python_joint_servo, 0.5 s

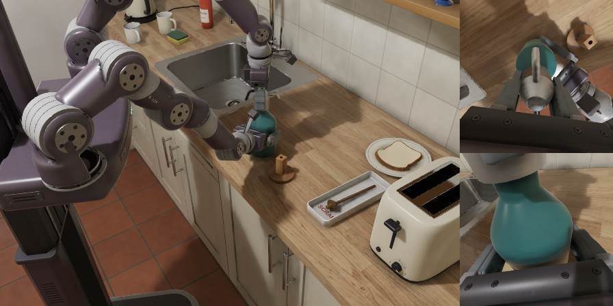R joints -35 67 65 17 152 41 15, 514 217 71, 54 76 -36, 81 -58 -1, 92. L joints 3 38 25 80 0 37 163, 509 211 189, 1 0 -100, -24 -97 0, 47. Torso joints 927. Base. Camera 342 -906 907, 4 78 -63, 99 -11 -6
right.servo_j([-0.617, 1.173, 1.138, 0.304, 2.654, 0.720, 0.262])
right.gripper.move(0.092)
left.servo_j([0.046, 0.659, 0.434, 1.398, -0.001, 0.643, 2.850])
left.gripper.move(0.047)
torso.move(0.927)
base.move(0.000, 0.000, 0.000)

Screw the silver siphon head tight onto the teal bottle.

right.servo_j([-0.616, 1.172, 1.138, 0.305, 2.650, 0.722, 0.265])
right.gripper.move(0.083)
left.servo_j([0.045, 0.661, 0.436, 1.392, -0.001, 0.649, 1.720])
left.gripper.move(0.037)
